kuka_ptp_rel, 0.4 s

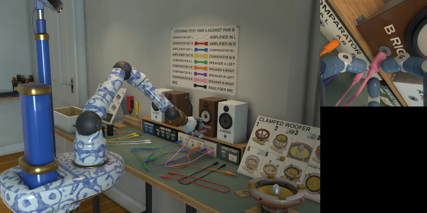R joints -29 48 -43 108 -34 -33 115, 718 -34 137, 84 -1 -55, 26 -87 42, 23, tips 0 -19 132, 17 10 133, -17 10 133. Torso joints 526. Base. Camera -591 -1249 642, 63 75 -20, 77 -64 0

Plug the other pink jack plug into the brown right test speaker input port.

PTP_REL {A1 0.56, A2 0.02, A3 0.36, A4 -0.77, A5 -0.61, A6 0.43, A7 0.39}
GRIP(13.4)
SET_thumb({thumb_x 0.0, thumb_y 3.9, thumb_z 0.0})
SET_index({index_x -4.9, index_y -2.9, index_z -1.1})
SET_middle({middle_x 4.7, middle_y -2.7, middle_z -0.2})
